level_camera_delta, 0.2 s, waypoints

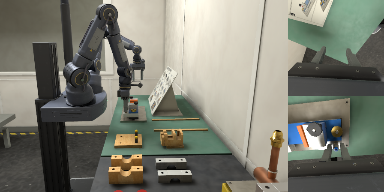R -106 385 1255, 0 100 0, 4 0 -100, 25. L -50 288 1751, 1 100 0, -91 0 -41, 60. Base. Camera 449, 0 24 97, 100 0 0

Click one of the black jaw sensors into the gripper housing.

R500482500 B500500500
